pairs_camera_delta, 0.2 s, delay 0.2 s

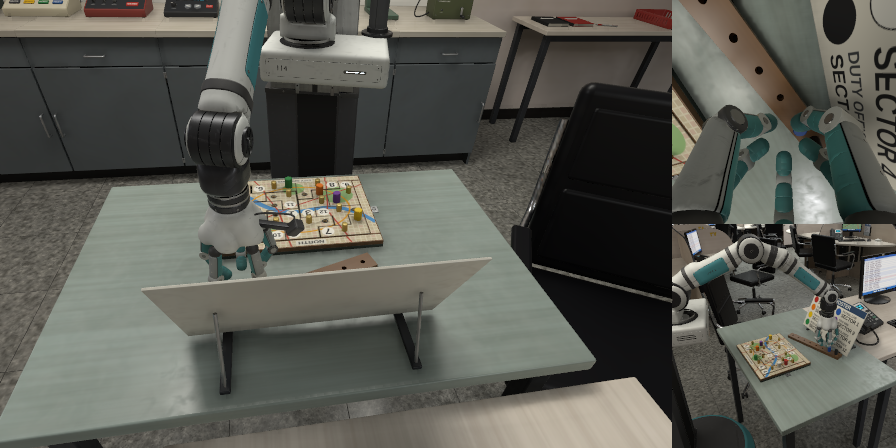R -162 85 688, -4 78 62, -89 26 -38, 34, tips 0 -25 146, 24 -8 146, 15 20 146, -15 20 147, -23 -8 146. Base. Camera 568, 4 -79 -62

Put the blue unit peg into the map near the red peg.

position x=-7 y=+18 z=-10 rotation rx=-0.4 ry=-0.9 rz=-0.3 grip=+1 thumb thumb_x=+0 thumb_y=+0 thumb_z=+0 index index_x=+0 index_y=+0 index_z=+0 middle middle_x=+0 middle_y=+0 middle_z=+0 ring ring_x=+0 ring_y=+0 ring_z=+0 little little_x=+0 little_y=+0 little_z=+0
